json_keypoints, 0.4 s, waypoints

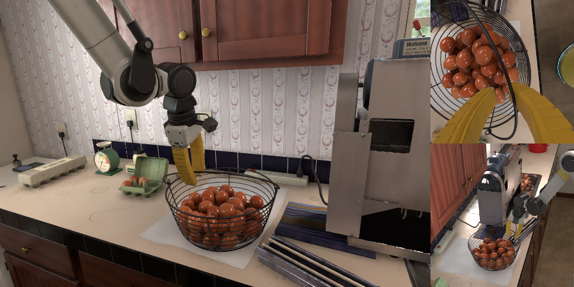R 549 224 218, 15 16 -98, -68 -70 -22, 20. Camera 393 -382 492, 32 90 -28, 94 -35 -5
{"arm": {"points": [530.6, 204.6, 335.0, 562.2, 238.1, 222.4, 535.1, 210.3, 213.5]}}

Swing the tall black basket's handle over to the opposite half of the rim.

{"arm": {"points": [522.5, 170.1, 273.3, 542.0, 210.6, 160.3, 513.0, 185.0, 153.0]}}
